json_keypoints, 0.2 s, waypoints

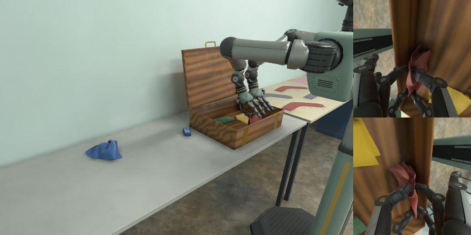R 413 -9 136, -43 10 -90, -90 0 43, 1, tips 0 -9 143, 23 87 142, 0 9 147, -23 87 141. L 412 76 134, -44 -10 -89, 90 -1 -44, 0, tips 0 5 143, 23 -78 145, 0 -12 146, -23 -77 146. Base. Camera -289 1242 684, 70 -59 -41, -64 -77 2
{"right": {"points": [464.9, -21.7, 243.6, 422.4, -9.3, 131.5, 403.7, -9.4, 140.6], "thumb": [0.0, -9.4, 143.1], "index": [23.0, 86.7, 141.5], "middle": [0.0, 9.1, 146.6], "ring": [-23.0, 87.5, 141.0]}, "left": {"points": [464.7, 88.8, 241.5, 421.3, 76.1, 129.9, 403.3, 76.3, 138.7], "thumb": [0.0, 5.4, 142.8], "index": [23.0, -77.6, 145.4], "middle": [0.0, -11.7, 145.7], "ring": [-23.0, -77.4, 145.5]}, "base": [0.0, 0.0, 0.000]}

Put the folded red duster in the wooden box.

{"right": {"points": [501.9, -21.9, 222.5, 459.7, -8.8, 110.5, 441.6, -8.9, 119.1], "thumb": [0.0, 9.8, 132.3], "index": [23.0, 88.8, 140.1], "middle": [0.0, -27.4, 122.8], "ring": [-23.0, 87.4, 141.0]}, "left": {"points": [502.5, 89.5, 220.7, 459.3, 76.6, 109.1, 441.3, 76.9, 117.8], "thumb": [0.0, -13.8, 131.9], "index": [23.0, -78.4, 144.9], "middle": [0.0, 22.4, 124.7], "ring": [-23.0, -78.1, 145.1]}, "base": [0.0, -0.5, 0.000]}
